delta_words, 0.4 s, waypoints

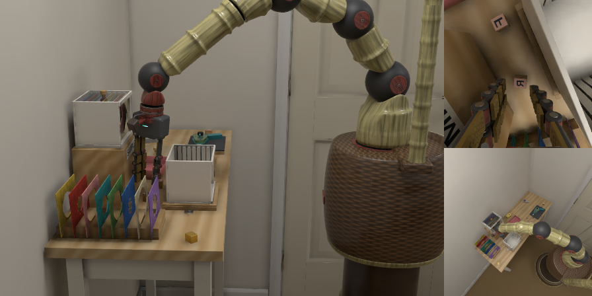R -204 517 1462, -9 100 3, 90 10 -43, 36. Camera 594, 0 29 96, 100 -1 0

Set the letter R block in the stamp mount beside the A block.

R right 0 cw 4
